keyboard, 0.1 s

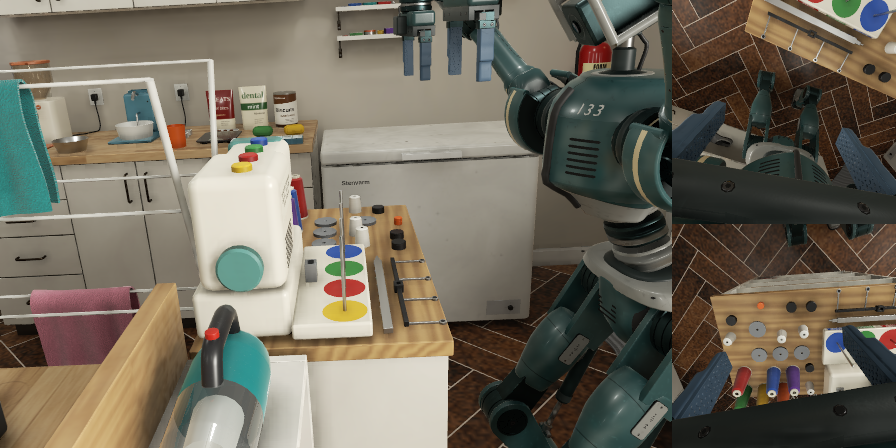R 164 115 1263, 0 100 0, 16 0 -99, 110. L 201 86 931, 0 100 0, -16 0 99, 110. Base. Camera 480, -2 33 94, 100 5 0

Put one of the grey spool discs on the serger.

B 14 8 -0.5
